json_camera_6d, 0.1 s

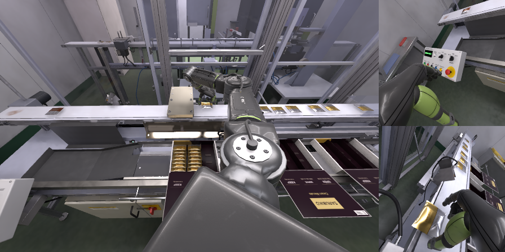R 115 -147 809, 1 70 71, 100 -1 0, 56, tips 14 -2 125, 15 95 125, 6 43 74, -10 40 66, -21 39 60. L -497 223 151, 0 71 71, 83 40 -40, 96, tips 15 12 123, 21 -106 124, 4 -106 125, -13 -107 122, -28 -104 102. Base. Head -56 45. Camera 624, 0 -71 -71
{"right": {"position": [0.115, -0.147, 0.809], "rotation": [-0.007, -0.711, 0.703, 1.000, -0.014, -0.004], "gripper": 0.056, "thumb": [0.014, -0.002, 0.125], "index": [0.015, 0.095, 0.125], "middle": [0.006, 0.043, 0.074], "ring": [-0.010, 0.040, 0.066], "little": [-0.021, 0.039, 0.060]}, "left": {"position": [-0.497, 0.223, 0.151], "rotation": [0.561, -0.586, 0.585, 0.828, 0.396, -0.397], "gripper": 0.096, "thumb": [0.015, 0.012, 0.123], "index": [0.021, -0.106, 0.124], "middle": [0.004, -0.106, 0.125], "ring": [-0.013, -0.107, 0.122], "little": [-0.028, -0.104, 0.102]}, "base": [0.000, 0.000, 0.000], "head": [-0.976, 0.785]}

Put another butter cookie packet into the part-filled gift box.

{"right": {"position": [0.115, -0.162, 0.825], "rotation": [-0.007, -0.714, 0.700, 1.000, -0.015, -0.005], "gripper": 0.056, "thumb": [0.014, -0.001, 0.125], "index": [0.015, 0.095, 0.126], "middle": [0.006, 0.043, 0.074], "ring": [-0.010, 0.040, 0.066], "little": [-0.021, 0.039, 0.060]}, "left": {"position": [-0.497, 0.223, 0.151], "rotation": [0.561, -0.587, 0.584, 0.828, 0.396, -0.397], "gripper": 0.096, "thumb": [0.015, 0.012, 0.123], "index": [0.021, -0.106, 0.124], "middle": [0.004, -0.106, 0.125], "ring": [-0.013, -0.107, 0.122], "little": [-0.028, -0.104, 0.102]}, "base": [0.000, 0.000, 0.000], "head": [-0.973, 0.785]}
